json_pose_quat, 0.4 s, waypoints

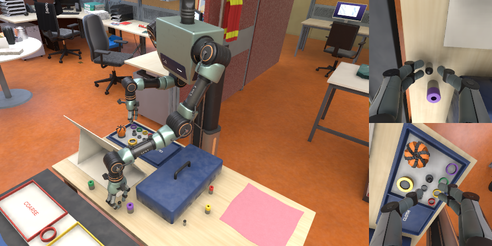R 254 -240 122, -4 -4 -100, -65 -76 5, 29, tips 0 -23 146, 12 23 147, -12 23 147. L 530 224 29, 0 0 -100, -94 -34 0, 26, tips 0 22 145, 12 -21 147, -12 -20 146. Base. Camera 742 1001 966, -48 -68 -55, -83 55 4
{"right": {"position": [0.254, -0.240, 0.122], "rotation": [0.024, 0.939, -0.344, -0.010], "gripper": 0.029, "thumb": [0.000, -0.023, 0.146], "index": [0.012, 0.023, 0.147], "middle": [-0.012, 0.023, 0.147]}, "left": {"position": [0.530, 0.224, 0.029], "rotation": [0.000, -0.818, 0.576, 0.001], "gripper": 0.026, "thumb": [0.000, 0.022, 0.145], "index": [0.012, -0.021, 0.147], "middle": [-0.012, -0.020, 0.146]}, "base": [0.000, 0.000, 0.000]}

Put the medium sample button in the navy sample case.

{"right": {"position": [0.255, -0.240, 0.122], "thumb": [0.000, -0.024, 0.145], "middle": [-0.012, 0.024, 0.147]}, "left": {"position": [0.530, 0.226, 0.029], "rotation": [0.002, -0.818, 0.576, -0.003], "gripper": 0.011, "thumb": [0.000, 0.014, 0.145], "index": [0.012, -0.013, 0.147], "middle": [-0.012, -0.014, 0.146]}}
